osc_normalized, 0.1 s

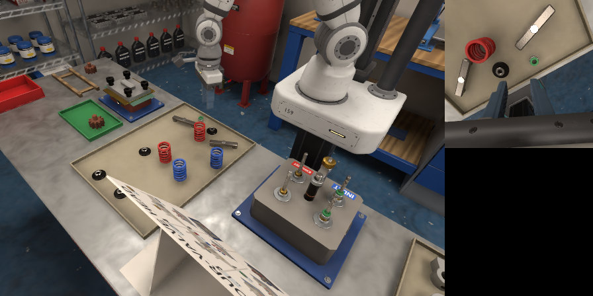R 298 -268 99, 0 1 -100, -47 -88 -1, 32. Base. Camera 841 207 570, -59 -44 -68, -64 77 6

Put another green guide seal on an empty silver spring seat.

[-0.013, -0.046, -0.027, 0.000, -0.003, 0.028, 0.43, 0.000, 0.000, 0.000]
